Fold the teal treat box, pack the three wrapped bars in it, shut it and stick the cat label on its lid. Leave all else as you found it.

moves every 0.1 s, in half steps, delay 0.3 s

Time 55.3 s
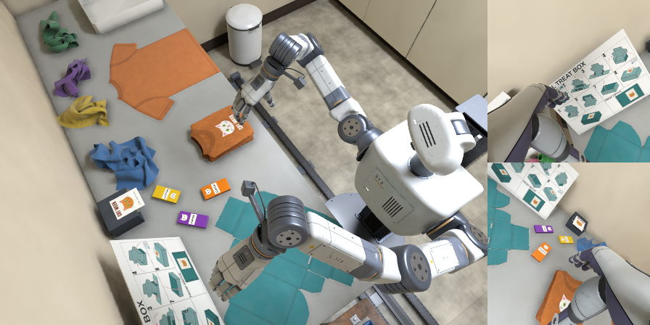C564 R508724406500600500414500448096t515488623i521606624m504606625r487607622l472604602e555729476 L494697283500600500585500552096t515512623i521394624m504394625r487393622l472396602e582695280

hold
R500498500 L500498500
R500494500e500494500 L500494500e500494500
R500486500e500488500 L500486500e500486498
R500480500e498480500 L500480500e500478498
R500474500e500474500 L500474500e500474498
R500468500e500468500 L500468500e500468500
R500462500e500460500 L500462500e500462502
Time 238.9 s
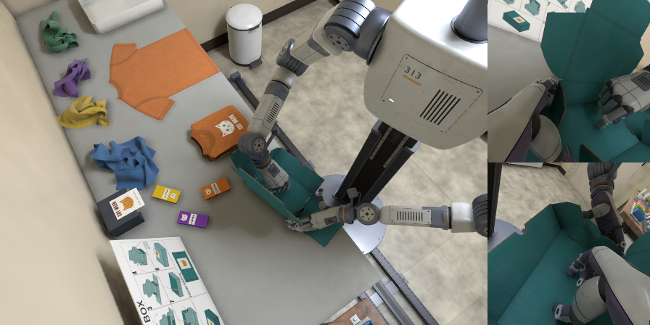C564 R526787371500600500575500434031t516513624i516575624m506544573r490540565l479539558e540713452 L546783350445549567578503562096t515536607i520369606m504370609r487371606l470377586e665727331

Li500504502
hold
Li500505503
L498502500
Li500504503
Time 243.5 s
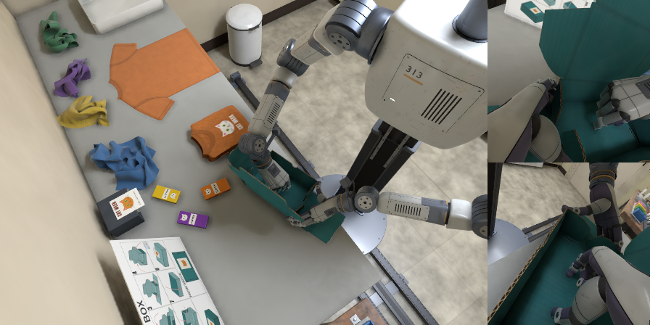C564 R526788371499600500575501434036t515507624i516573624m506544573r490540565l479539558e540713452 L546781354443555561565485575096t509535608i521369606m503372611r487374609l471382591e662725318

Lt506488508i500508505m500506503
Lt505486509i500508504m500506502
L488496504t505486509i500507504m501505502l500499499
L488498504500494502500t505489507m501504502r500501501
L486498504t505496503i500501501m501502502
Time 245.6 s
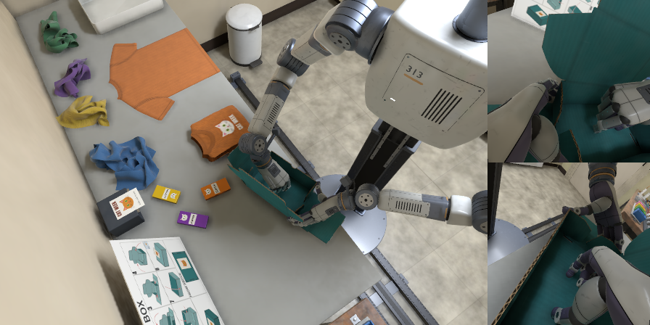C564 R526788371499600500575501434036t515507624i516573624m506544573r490540565l479539558e540713452 L545780353440555558561485578096t504535607i520371608m503375613r488378612l472382591e663725320

Lt512495505i500504502m500503501
Lt512491507i500506504m500504502
L484500510t512492507
hold
hold
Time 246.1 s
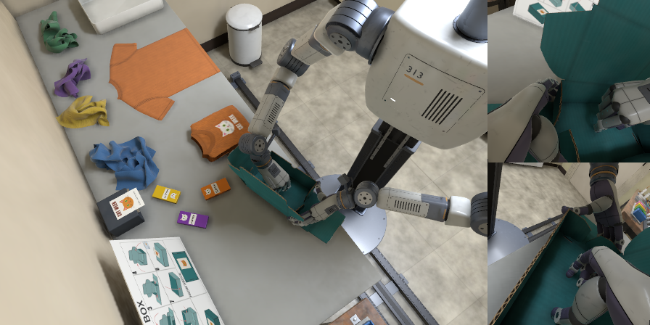C564 R526788371499600500575501434036t515507624i516573624m506544573r490540565l479539558e540713452 L545780354441557557560484578096t503534607i521372608m504375613r488378612l472382591e662725319

Lr500501501l500501501
Lt511496504i499503502
L484500510502496502500t511491507i499505504m500504502
L486500506502498504500t511487509i499508505m500505502
L488500504502498506500
L488500504502500508500t508494504i500504502m501503501
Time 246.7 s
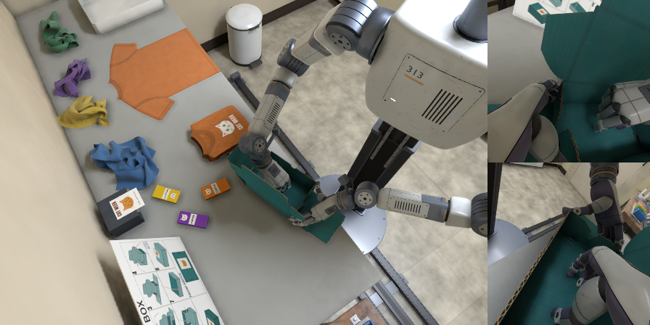C564 R526788371499600500575501434036t515507624i516573624m506544573r490540565l479539558e540713452 L545780354441557558561484578096t504532609i521373609m503376613r488379613l472383592e662725319

L488500504502500506500t505502499i501500499m501500500
L488500504t503503498
Lt502501499m502500501
L490498504
hold
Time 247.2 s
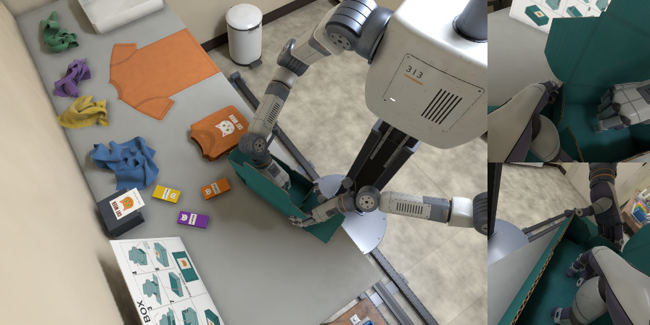C564 R526788371499600500575501434036t515507624i516573624m506544573r490540565l479539558e540713452 L546780353440553560563486576096t509530611i521375610m503378614r488379613l472383593e663725320

hold
hold
Lt502497502i502501501m502502500
L492496502
hold
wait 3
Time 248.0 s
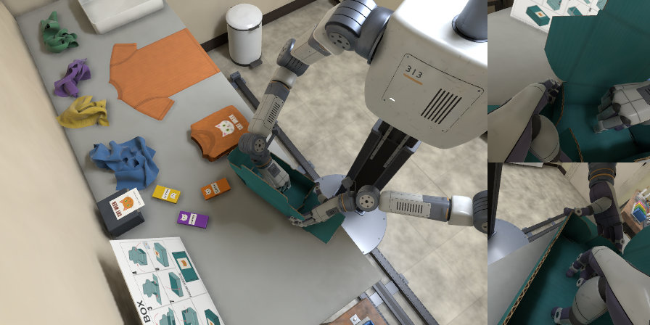C564 R526788371499600500575501434036t515507624i516573624m506544573r490540565l479539558e540713452 L546780353439553559562486577096t507531610i522374609m504377614r488379613l472383593e664725320

hold
L492496500
hold
Li502502502m502502501
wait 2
R500534506500500500500l500500501
R500530506506502506500t500502500i499511501r500500501
R502526506514504512500t500501500i499512502m500500501
R502520506520506518500t500499500i499513502
R502516506522506522500t500498500m500500501
R502512506524508524500t500497500i499517502
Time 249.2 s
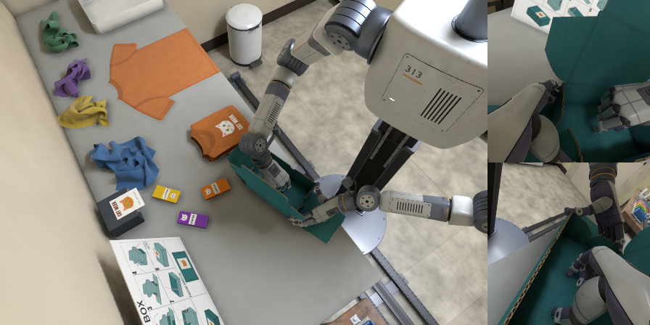C564 R526788371497600502575504434035t515509624i516573623m506544573r490540565l479539559e540713452 L546780353439553559562486577096t507530610i523374610m505377614r488379613l472383593e664725320

R500510508526510526500t500499500i499519502e522514488
R502506508526512526500t500497500i499523501
R502506508526512526500t500499500i499522500
R502506506524512524500t500495500i499528498
R502506506522514522500t500499500i499525498
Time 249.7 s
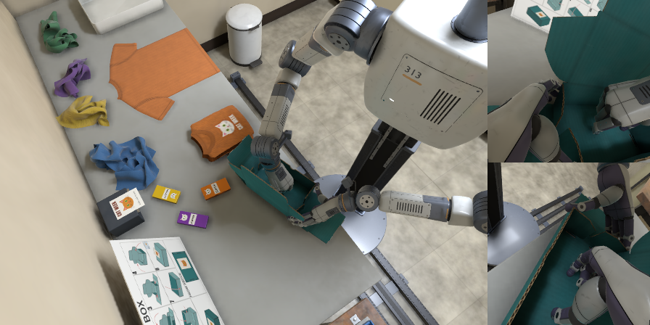C564 R526785372479596520567529432039t515506624i516577625m506544574r490540565l479539559e544715451 L546780353439553559562486577096t507530610i523374610m505377614r488379613l472383593e664725320

R502506508520514518500t500494500i500532495
R502508506518512514500t500496500
R502510506516512512500t500493500i501533491
R502512506514514512500t500493500i501535488
R504512506512518510500i501535487
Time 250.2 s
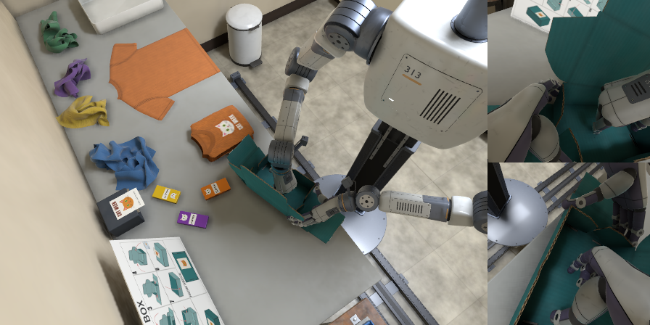C564 R527782373466586538552551431049t515501624i515586627m506544574r490540565l479539559e547718446 L545780353439553559562486577096t507530610i523374610m505377614r488379613l472383593e664725320

R506512506510520508500t500495499i502537484
R506512508510522506500i502536484
R506514510510524506500t500495499i502536482 Li500502501m501502501r500501500
R506514510510528506500i503533482
R508516512508532504500i503530483
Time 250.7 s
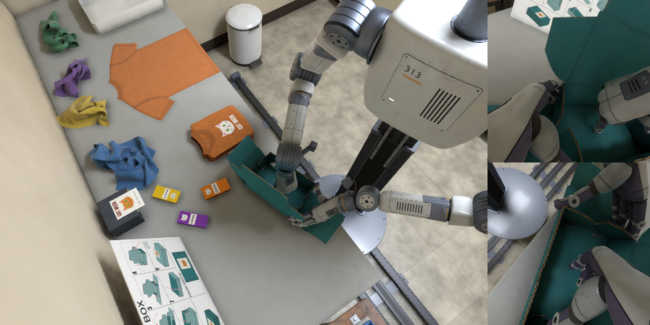C564 R528780374466580549537560429064t515492624i515597626m506544574r490540565l479539559e551720444 L545780353439553559562486577096t507530610i523374610m505377614r488379613l472383593e664725320

R508518510508536504500
R508518510506534504500i503522486e538508487
R504520508508522504500i503519488 L494498504502500500500
Ri502516489
Ri502512492 Lm501504502
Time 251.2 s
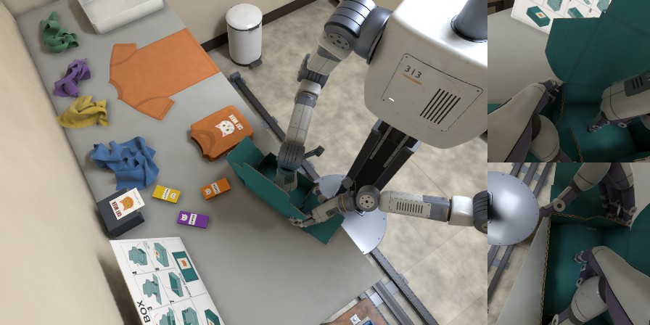C564 R530779376479579557516560422076t515487623i515613621m506544574r490540565l479539559e559721443 L545780353439553559562486577096t507530610i523374610m505376614r488380613l472383593e664725320

Ri502509494
R496520508510502502500i501506496
R500522510506506502500i501504497
R500524512502508504500i501502498
R498524514500506502500i501501499
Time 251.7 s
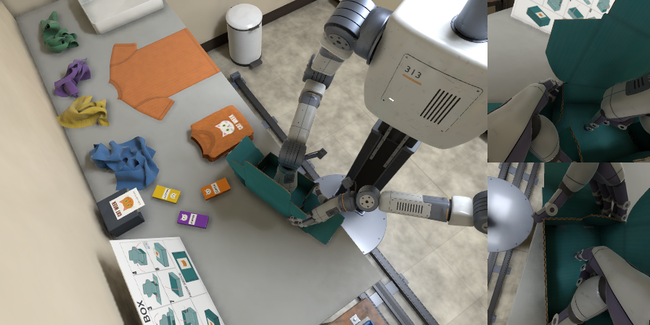C564 R531779376482580557511559420078t515487623i516617618m506544574r490540565l479539559e561721444 L545780353439553559562486577096t507530610i523374610m505376614r488380613l472383593e664725320

R494524514500502500500i501500500
R492524514500498498500i501499500
R490524516502496498500t500503501i500498501
R488522516504492496500i500497501
R486520514506488492500t499508503i500496502
